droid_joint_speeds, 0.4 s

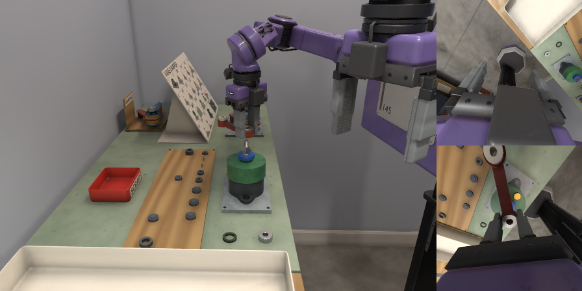R joints 107 50 82 115 -43 -109 -20, 441 -156 175, -1 0 -100, -87 -49 1, 32. L joints 151 68 61 118 72 135 -159, 375 282 332, 0 0 -100, 38 -92 0, 94. Torso joints 775. Base. Camera 616 648 500, -11 -91 -41, -99 14 -3

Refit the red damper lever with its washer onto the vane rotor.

[0.00, -0.02, -0.01, -0.01, 0.00, -0.01, -0.01, 0.76, 0.00, 0.00, 0.00, 0.00, 0.00, 0.00, 0.00, 0.00, 0.000, 0.000, 0.000, 0.000]
